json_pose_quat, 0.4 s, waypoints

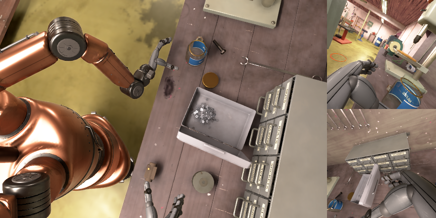R 341 -362 384, 63 64 -44, 48 -77 -42, 81, tips 13 -10 103, 18 89 104, 3 90 105, -11 90 102. L 647 11 96, 91 -38 -16, -38 -92 0, 81, tips 13 22 96, 17 -101 97, 3 -102 98, -11 -102 95. Camera 389 -297 1015, 10 16 -98, 82 -57 -1
{"right": {"position": [0.341, -0.362, 0.384], "rotation": [0.317, -0.839, -0.127, -0.424], "gripper": 0.081, "thumb": [0.013, -0.010, 0.103], "index": [0.018, 0.089, 0.104], "middle": [0.003, 0.090, 0.105], "ring": [-0.011, 0.090, 0.102]}, "left": {"position": [0.647, 0.011, 0.096], "rotation": [0.128, 0.747, -0.149, 0.635], "gripper": 0.081, "thumb": [0.013, 0.022, 0.096], "index": [0.017, -0.101, 0.097], "middle": [0.003, -0.102, 0.098], "ring": [-0.011, -0.102, 0.095]}}

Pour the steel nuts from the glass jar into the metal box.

{"done": true}
